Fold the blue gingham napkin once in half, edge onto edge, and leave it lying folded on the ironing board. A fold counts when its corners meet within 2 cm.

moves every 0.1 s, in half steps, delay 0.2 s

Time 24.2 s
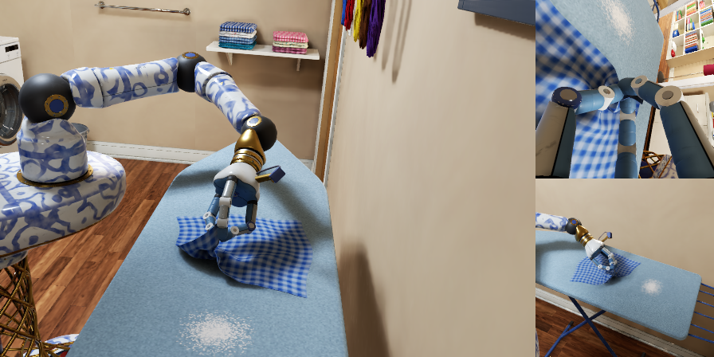C523 R486611437475542413411455504000t500491641i509495643m502503641e457569557

R523512549488500503500
R518514551496496502500
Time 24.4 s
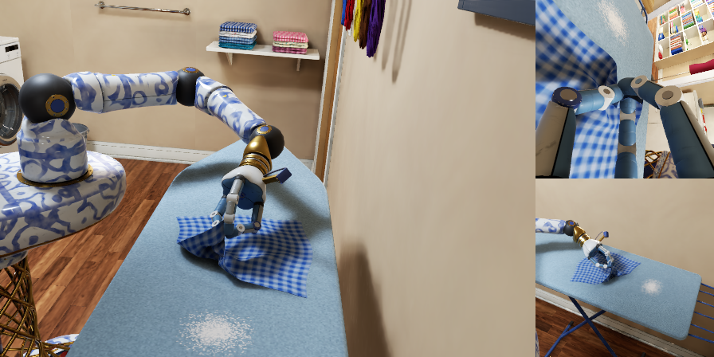C523 R488611441471533410412453510000t500491641i509495643m502503641e455578560

R510512555504492500500
R498508552513490498500
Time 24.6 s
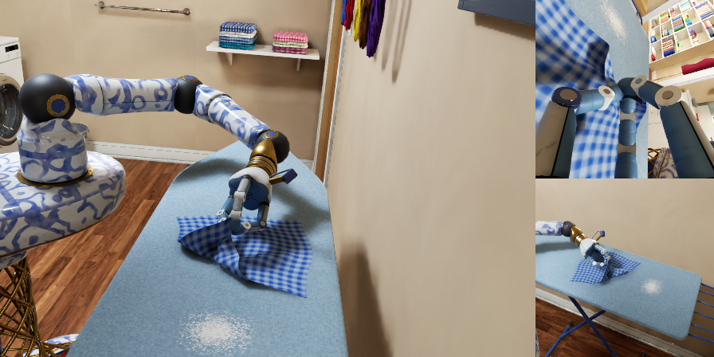C523 R491612446471529409413452513000t500491641i509495643m502503641e454583562

R486506546518486496500
R477504540522484496500
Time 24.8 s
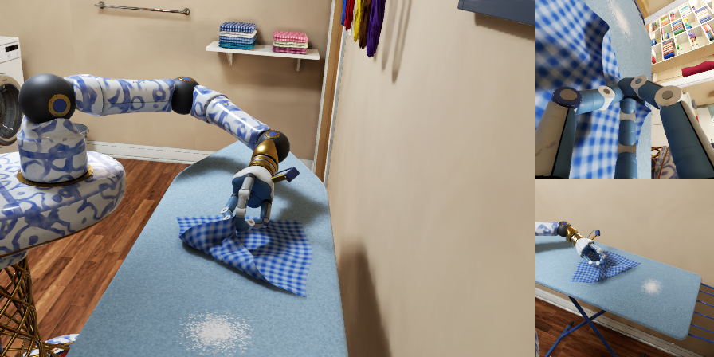C523 R492614452474530408413452509000t500491641i509495643m502503641e451583565

R470506534527482496500
R467506524527484496500
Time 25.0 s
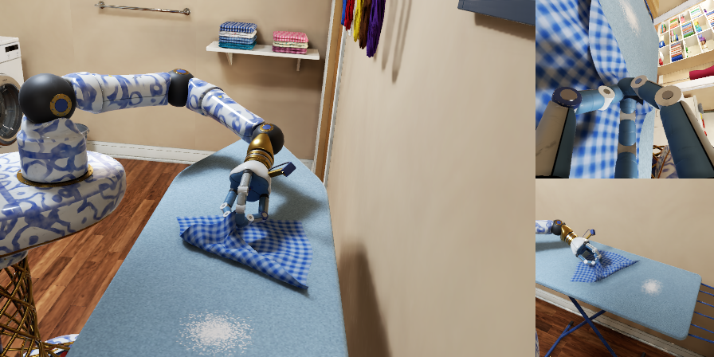C523 R491615457479536409412453502000t500491641i509495643m502503641e447578570

R466506516527486496500
R467508509528488498500t500515491
